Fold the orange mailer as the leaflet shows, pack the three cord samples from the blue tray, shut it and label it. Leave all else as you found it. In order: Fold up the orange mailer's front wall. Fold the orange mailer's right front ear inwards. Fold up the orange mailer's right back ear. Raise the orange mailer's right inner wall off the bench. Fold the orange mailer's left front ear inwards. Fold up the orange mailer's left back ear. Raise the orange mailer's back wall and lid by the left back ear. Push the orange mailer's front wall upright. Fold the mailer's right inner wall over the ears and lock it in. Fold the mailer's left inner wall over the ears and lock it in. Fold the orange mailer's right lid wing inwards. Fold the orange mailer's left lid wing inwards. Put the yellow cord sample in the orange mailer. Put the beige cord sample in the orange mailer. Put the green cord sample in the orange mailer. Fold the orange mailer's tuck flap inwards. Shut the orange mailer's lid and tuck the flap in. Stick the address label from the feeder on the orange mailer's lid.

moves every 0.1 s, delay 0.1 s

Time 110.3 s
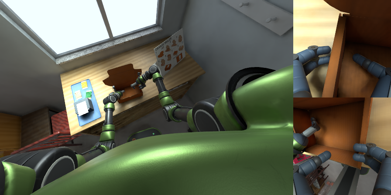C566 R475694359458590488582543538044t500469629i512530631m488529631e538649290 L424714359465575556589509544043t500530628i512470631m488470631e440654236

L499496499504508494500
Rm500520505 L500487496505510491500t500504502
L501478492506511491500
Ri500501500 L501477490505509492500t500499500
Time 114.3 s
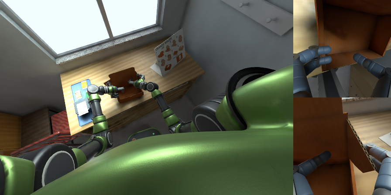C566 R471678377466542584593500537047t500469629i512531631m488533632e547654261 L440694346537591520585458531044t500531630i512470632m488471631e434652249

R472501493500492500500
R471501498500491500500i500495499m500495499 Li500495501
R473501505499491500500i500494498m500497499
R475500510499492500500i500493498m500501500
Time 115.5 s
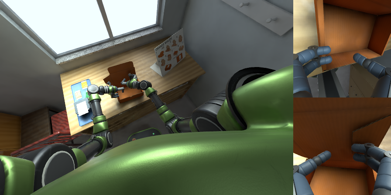C566 R458678373457543579588500547042t500469629i512527630m488529630e546654263 L441694345538591519585458531043t500531630i512470631m488472631e434652248

R553502474488508495500i500502500 Lm500486505
R554505482483509493500i500502500
R541515497487507494500i500502500 Lm500485505
R525528511494504497500
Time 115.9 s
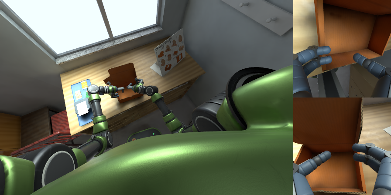C566 R473679365465553577591501541043t500469629i512529631m488529630e551654254 L441694346537591520585458531043t500531630i512469631m488472631e434652248

R512537521500502499500 Li500497501m500485505
R506538524502501501500
R504528518 Lm500484506
R502516511 Li500498501
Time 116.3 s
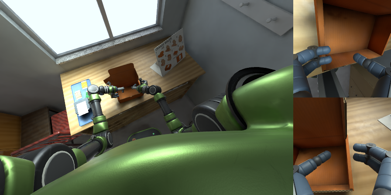C566 R480690370469557576593501537044t500469629i512530631m488529630e549654256 L441695346537591520585458531043t500531630i512469630m488472630e434652248

R501506504501500500500
Lm500483506
hold
hold
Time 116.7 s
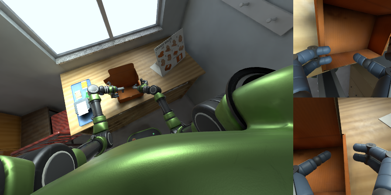C566 R481692371469556577593501537044t500469629i512530631m488529630e549654257 L441695346537591520585458531044t500531630i512469630m488472630e434652248

R500516506499501499500t500505500i500495500m500495500 L505496501500501501500m500482506
R500530511 L505482502500501506500i500499502
R500537513499501499500t500505500i500495500 L496478503507499514500i500500501
R500534510t500505500i500495500m500495500 L483481502517496522500i500502500m500494501
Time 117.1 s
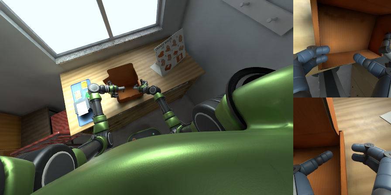C566 R481698373470557576593500537036t500473629i512526631m488526630e548654257 L442692345533592519587462531051t500531630i512468632m488458636e435652248

R500528504t500505500i500495500m500495500 L474487500525494527500i500502499m500510496
R500524501t500505500i500495500 L470491499528495529500m500514495
R500520500t500505500i500495500m500495500 L469492502529499526500m500512495
R500518500t500505500i500495500m500495500 L468492506529505522500
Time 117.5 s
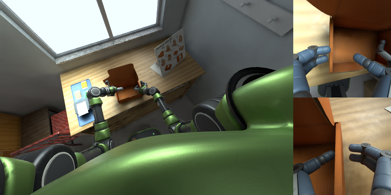C566 R481707375470558576593500536024t500479629i512520631m488520630e546654262 L432687347501588548595483528046t500531630i512470631m488467632e440654234

R500518500t500505500i500495500 L468492511529514514500m500503499
R500516500502500500500t500505500i500495500m500495500 L469491516528522509500
Rt500499500i500495500m500495500 L469489520527529505500
Rt500499500i500495500 L470488522526532504500
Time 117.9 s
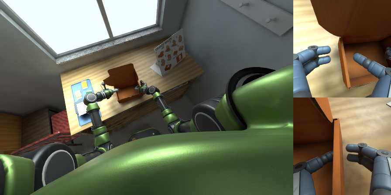C566 R481709376472562573593500536015t500483630i512514631m488515630e546654265 L421684353504568573600491503044t500531630i512470631m488470631e439654235

Ri500495500m500495500 L470487522526532504500
Ri500495500m500495500 L471487522525531504500
Ri500495500m500495500 L479490525518522503500
Ri500495500m500495500 L492494527510512501500
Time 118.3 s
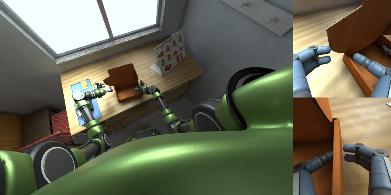C566 R481709376472562573593499536011t500481630i512509631m488509630e546654265 L413679360529547584595499468044t500531630i512470631m488470631e429651248

Ri500495500m500495500 L515498528504502500500
Rt500502499i500499499m500500499 L533500526501495500500
Rt500508496i500496497m500497498 L534501518500482501500
Rt500514492i500492494m500493495 L523501509499470501500
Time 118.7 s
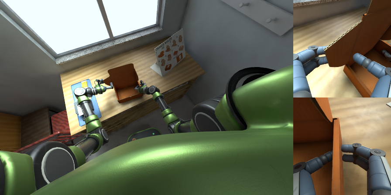C566 R481709376472562573593499536007t500482629i512506630m488506630e546654264 L419678368526544586596500471044t500531630i512470631m488470631e430651250

Rt500516490i500490493m500491494 L513501498500464500500
L509500490500463500500
R499512499506501503500t500515490i500489493m500491494 L510501486501464500500
L513500486501466500500
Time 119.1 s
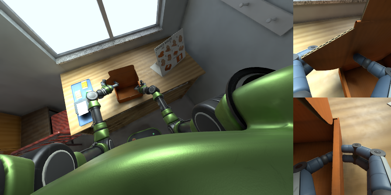C566 R481709376472562573593500536004t500484628i512505630m488505629e546654265 L422679366490545589599501510045t500531630i512470631m488469631e440654235

L519500488501473500500
L524499490501482499500
L528499494501490499500m500504499
L529500498
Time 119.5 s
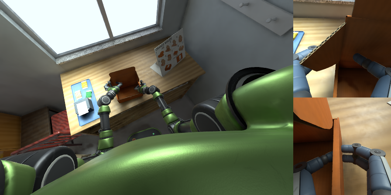C566 R481709376471562573593500536004t500484628i512505630m488505629e546654265 L428679363469544584594500534046t500531630i512470631m488466632e442654225

L529500504500501500500m500506498
R498512499 L528501509500505500500m500507498
L525501515500508500500i500502499m500506498
L522502519500509500500i500505499m500505498
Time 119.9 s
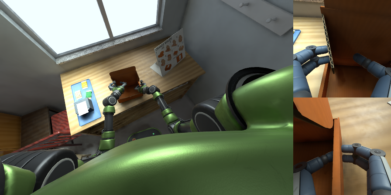C566 R481709376471562572593501537004t500484628i512506630m488505629e545654265 L437679364472544585595500531046t500531630i512465632m488471630e441654226

L517501522500508500500i500506498
L512501524500507500500i500508498m500499501
L506500526500505500500i500507498m500497501
R498512499 L501500526
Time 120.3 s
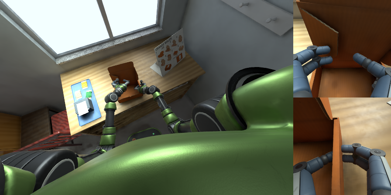C566 R481709376472562573593500536004t500484628i512505630m488505629e545654265 L442679371478543588597500524042t500531630i512471630m488472630e441654233

L499500520
L499501509
L505501486499498500500i500501501
L509502464499496500500i500500501
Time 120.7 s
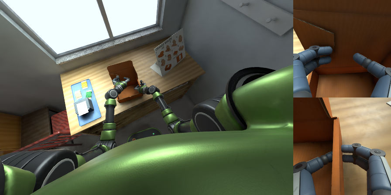C566 R481709376472562573593500536004t500484628i512505630m488505629e545654265 L442678375479543588597500523042t500531630i512473629m488471630e441654236

L503502449497495499500i500499501
L492502444493494498500i500498501
L480502445487492496500
L474503449482491494500i500498501
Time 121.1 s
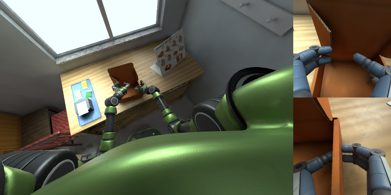C566 R481709376472562573593500536004t500484628i512505630m488505629e545654265 L441679357474550583596500529043t500531630i512472630m488471630e442654220

L479502465485492495500
L487502482
Li500499500
L498501500
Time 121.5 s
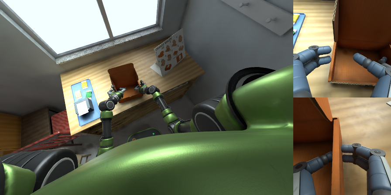C566 R481709376472562573593500536004t500484628i512505630m488505629e545654265 L436680347472561574593500536043t500531630i512470631m488471630e443653215

L500501501499500500500
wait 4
L500501502
L499502503
hold
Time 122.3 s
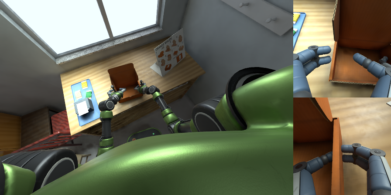C566 R481709376472562573593500536004t500484628i512505630m488505629e545654265 L436680347471561574593501536044t500531630i512470631m488471630e443653215

hold
L500501502
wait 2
Lt500502502i500498502m500498503
Lt500512510i500489509m500488510
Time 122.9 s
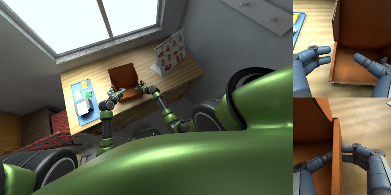C566 R481709376472562573593500536004t500484628i512505630m488505629e545654265 L435680348472561574593500536044t500531630i512470631m488471630e442653215

Lt500528516i500473516m500473516
Lt500537514i500467514m500467514
Lt500531507i500472508m500471508
Li500485502m500484502
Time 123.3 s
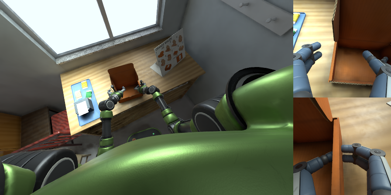C566 R481709376472562573593500536004t500484628i512505630m488505629e545654265 L435680348472561574593500536114t500567647i512436648m488436648e442653215

Lt500508499i500490499m500490499
hold
hold
R497507498t500508496i500494497m500495498 L477501490t500492500i500508500m500508500
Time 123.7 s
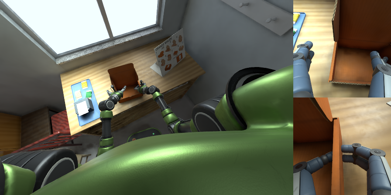C566 R481709376472562573593500536004t500484628i512505630m488505629e545654265 L435680348472561574593500536126t500575646i512427647m488427647e442653215

R496503497506502503500t500500499i500499500m500499500 L454501478t500488500i500511500m500512500
R496502496t500498500i500501500m500501500 L435501469t500489500i500511500
R496499496507501502500t500497500i500503500m500503500 L430498469t500490499i500510499m500510499
R497486494t500497499i500504499m500504499 L429490490496499499500t500489499i500510499m500510499
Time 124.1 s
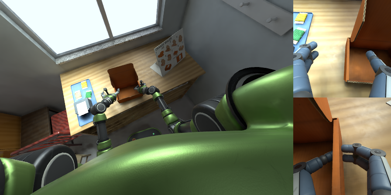C566 R481708375472562574594501535009t500481629i512507630m488507630e546654263 L418680339472562574594500535105t500562646i512440647m488440647e448652211

R499469492t500492500i500512500m500512500 L429481514492498497500t500489500i500511500m500511500
R501452489t500484503i500516500m500520500 L428473534488498497500t500488500i500512500m500512500
R505444488504499499500t500485506i500520501m500518501 L428470542486498496500t500488500i500512500m500512500
R511446489507493489500t500491502i500516501m500516501 L428469544486498496500t500497500i500502500m500502500
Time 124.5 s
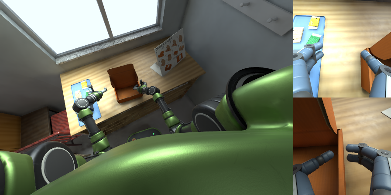C566 R481696372472558576594499535037t500468631i512521630m488523630e549654257 L395673346473570566593501536078t500548646i512454647m488454647e439654232

R518451491512486478500t500499498 L428468544486498496500t500488500i500509500m500509500
R523455494515480470500i500505500 L428471544486498496500t500499500i500501500m500501500
R525458495516478466500 L427474544486498496500t500489499i500509499m500509499
R526459495517477464500t500500499 L427480545486498496500t500501500i500501500m500501500
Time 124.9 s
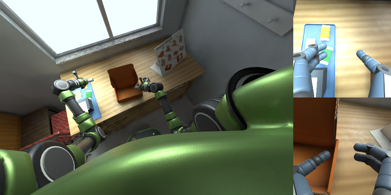C566 R486682370473555579584473548047t500467630i512531631m488532631e550654254 L374665359476580555593502538067t500542646i512458647m488458647e424649253

R526460496517478464500 L428487545486498496500
R524463496515480468500 L435495541488498497500t500503500
R521467496513482471500 L444502535489498497500
R519469496512483474500 L453506529491498498500
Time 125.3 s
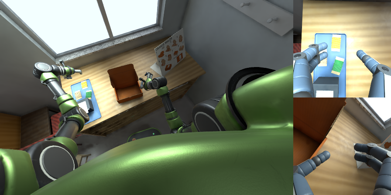C566 R495668368473550582549433557048t500467629i512532631m488532631e549654255 L349662375479589540592503540065t500542645i512460647m488460647e399626279

R520467496513482472500 L469505519
R522463496514480469500
R525460495516478466500 L496501502
R524461495516479466500
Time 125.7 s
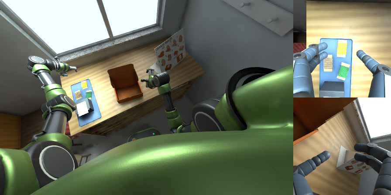C566 R502656367471547583510415551048t500467629i512532631m488532631e549654257 L341664379480591535591504540065t500542645i512459647m488460647e392615286

R518472496511485475500
R510485498
hold
hold
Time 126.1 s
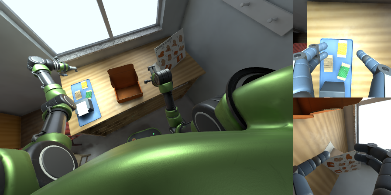C566 R506649366469545584484411543048t500467629i512532631m488532631e548654259 L341664379480591536591505540065t500542645i512459647m488460647e392615286

hold
hold
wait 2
L502498498
R502499499 L502497497
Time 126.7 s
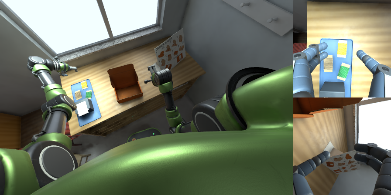C566 R506649366470545584484411543048t500467629i512532631m488532631e548654259 L341664379480591536591505540065t500542645i512459647m488460647e392615286

L502497496
hold
hold
hold
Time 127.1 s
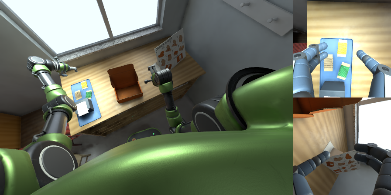C566 R506649366470545584484411543048t500467629i512532631m488532631e548654259 L341664379480591536591505540065t500542645i512459647m488460647e392616286

hold
R501501499 L502500500
R501505499e500505500 L502504500e499502502
R501512499e500513500 L502511499e499510502
R501520499e500520500 L501519499e499518502
R501528500e500525499 L501527499e499522502
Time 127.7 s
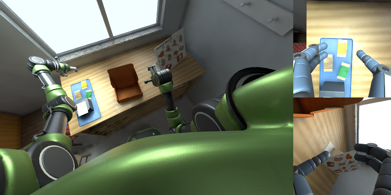C566 R506649366470545584484411542048t500467629i512532631m488532631e548655259 L341664379480591536591505540065t500542645i512459647m488460647e392617286

R501531500e501526498 L501530499e499524502
R501530499e501526498 L501529499e499524502
R501526499e500526500 L501525499500500500500e499524502
R501525499e500526501 L501524499e499524502
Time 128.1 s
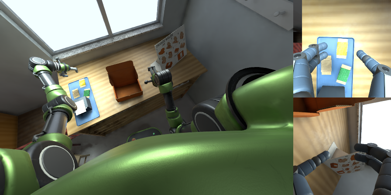C566 R506651366470545584484411543048t500467629i512532631m488532631e548655258 L341666379480591536591505540065t500542645i512459647m488460647e392617286

R501525499e499527501 L501524499e499524502
R501526499e500527501 L501525499e499525501
R501526499e500527501 L501525499e499525501
R501525499e499527501 L501524499e499525501
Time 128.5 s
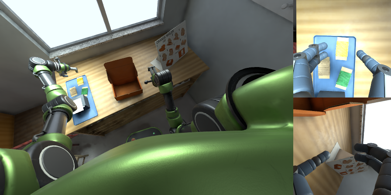C566 R506650366470545584484411542048t500467629i512532631m488532631e548655258 L341665379480591536591504540065t500542645i512459647m488460647e392617286

R501525499e499527501 L501525499e499525501
R501526500e500527501 L501526499e499525501
R501526500e499527501 L501525499e499525501
R501525500e499527502 L501524499e499525501
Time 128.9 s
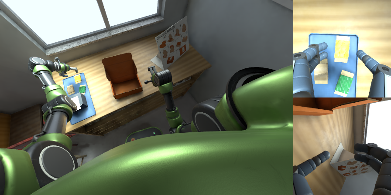C566 R506650366470545584484411542048t500467629i512532631m488532631e548655258 L341665379480591536591504540065t500542645i512459647m488460647e392617286

R501520499e498527504 L501519499e499525502
R501514499e498521504 L502513499e499519502
hold
hold
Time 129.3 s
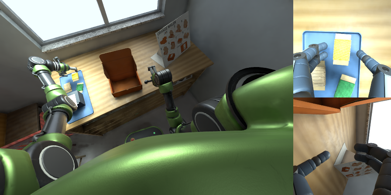C566 R506649366470545584484411542048t500467629i512532631m488532631e548654259 L341664379480591535591504540065t500542645i512459647m488460647e392616286

hold
hold
L500508501495493498500
L499517502490488496500
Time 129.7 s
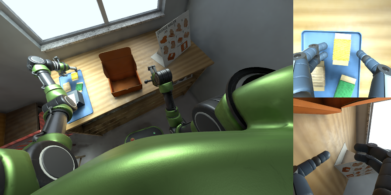C566 R506649366470545584484411542048t500467629i512532631m488532631e548654259 L341664379480592534591504542065t500542645i512459647m488460647e392615286

L500523503491488496500
L500525501
L501522499498497499500
L501517498
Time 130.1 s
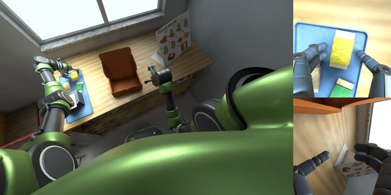C566 R506649366470545584484411543048t500467629i512532631m488532631e548654259 L341671379480595525586505550065t500542645i512459647m488460647e391610289

L501510498
hold
L501502499
Lm500499500
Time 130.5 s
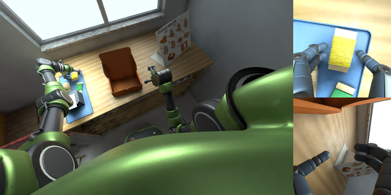C566 R506649366470545584484411542048t500467629i512532631m488532631e548654259 L340674380480595524586505550065t500542645i512459647m488460647e391609291

hold
hold
Lt500495500i500505500m500505500
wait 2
Lt500495500i500505500m500505500
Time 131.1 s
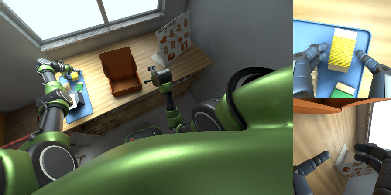C566 R506649366470545584484411543048t500467629i512532631m488532631e548654259 L340674380480595525586505550062t500540645i512462647m488460647e390609291

Lt500495500i500505500
Li500505500m500501500
Lt500495500i500505500
Li500505500
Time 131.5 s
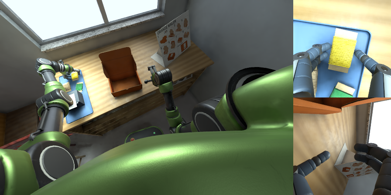C566 R506649366470545584484411543048t500467629i512532631m488532631e548654259 L340674380480595524586505550057t500538645i512467647m488461647e390609291

Lt500495500i500506500
Lt500498500i500502499m500502500
Lt500495500i500503499m500505500
Lt500491498i500506498m500508499
hold
Lt500490499i500507499
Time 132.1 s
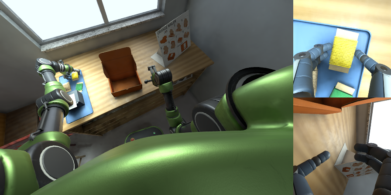C566 R506649366470545584484411543048t500467629i512532631m488532631e548654259 L340674380480595525586505550054t500537645i512470647m488462646e390609291

Li500509498m500506500
Li500511498
L501500498t500492499
L501496498
L501486499
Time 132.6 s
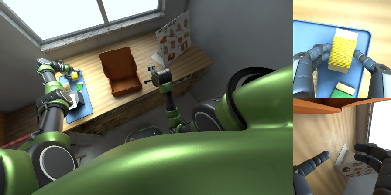C566 R506649366470545584484411543048t500467629i512532631m488532631e548654259 L340674380480595524586505550050t500534645i512469647m488465646e391609291

L501471499
L501466499
R501499499 L502475498t500491499m500507499
hold
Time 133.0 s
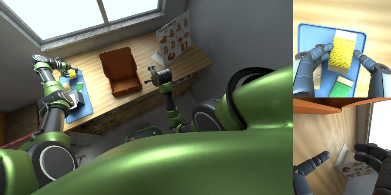C566 R506649366470545584484411543048t500467629i512532631m488532631e548654259 L341667379480595524586505551048t500533645i512473646m488464647e391610290

hold
hold
hold
R501499499 L501498499
R501496499e500497500 L501495499e499494502
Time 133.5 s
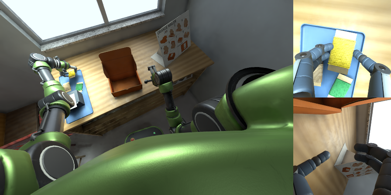C566 R506649366470545584484411543048t500467629i512532631m488532631e548654259 L341665379480595524586505550047t500533645i512473646m488464647e391610290

R501490499e500491500 L501489499e499488502
R501482499e500483500 L501481499e499480502
R501474499e499477501 L501474499e499474501
R501468499e499473504 L501467499e499471501
